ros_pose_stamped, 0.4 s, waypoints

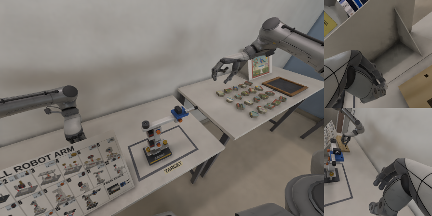R 621 -432 352, -10 25 -96, 50 85 18, 38, tips 14 23 134, 25 78 135, 7 77 136, -11 43 72. L 530 313 129, -5 -2 -100, 96 26 -6, 7, tips 16 -38 135, 26 -60 136, 7 -61 135, -11 -46 60. Base. Camera 138 -18 641, 74 -15 -66, -20 -98 0
right_pose: {position: {x: 0.6214, y: -0.4320, z: 0.3517}, orientation: {x: -0.249, y: -0.959, z: -0.112, w: 0.079}}
right_gripper: {position: 0.0379}
right_thumb: {thumb_x: 0.0141, thumb_y: 0.0234, thumb_z: 0.1338}
right_index: {index_x: 0.0255, index_y: 0.0777, index_z: 0.1353}
right_middle: {middle_x: 0.0070, middle_y: 0.0774, middle_z: 0.1355}
right_ring: {ring_x: -0.0106, ring_y: 0.0430, ring_z: 0.0716}
left_pose: {position: {x: 0.5302, y: 0.3125, z: 0.1287}, orientation: {x: -0.607, y: -0.794, z: 0.024, w: 0.015}}
left_gripper: {position: 0.0067}
left_thumb: {thumb_x: 0.0164, thumb_y: -0.0376, thumb_z: 0.1347}
left_index: {index_x: 0.0264, index_y: -0.0599, index_z: 0.1361}
left_middle: {middle_x: 0.0065, middle_y: -0.0610, middle_z: 0.1352}
left_ring: {ring_x: -0.0107, ring_y: -0.0464, ring_z: 0.0600}
base: {forward: 0.0000, left: 0.0000, turn_left: 0.000}

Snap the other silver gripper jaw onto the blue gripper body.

right_pose: {position: {x: 0.6215, y: -0.4320, z: 0.3512}, orientation: {x: -0.249, y: -0.959, z: -0.113, w: 0.079}}
right_gripper: {position: 0.0378}
right_thumb: {thumb_x: 0.0142, thumb_y: 0.0232, thumb_z: 0.1338}
right_middle: {middle_x: 0.0070, middle_y: 0.0782, middle_z: 0.1355}
right_ring: {ring_x: -0.0106, ring_y: 0.0430, ring_z: 0.0708}
left_pose: {position: {x: 0.5519, y: 0.2085, z: 0.1424}, orientation: {x: -0.607, y: -0.794, z: 0.026, w: 0.011}}
left_gripper: {position: 0.0000}
left_thumb: {thumb_x: 0.0169, thumb_y: -0.0577, thumb_z: 0.1277}
left_index: {index_x: 0.0235, index_y: -0.0482, index_z: 0.1312}
left_middle: {middle_x: 0.0064, middle_y: -0.0531, middle_z: 0.1317}
left_ring: {ring_x: -0.0107, ring_y: -0.0462, ring_z: 0.0603}
base: {forward: 0.0002, left: 0.0000, turn_left: 0.000}
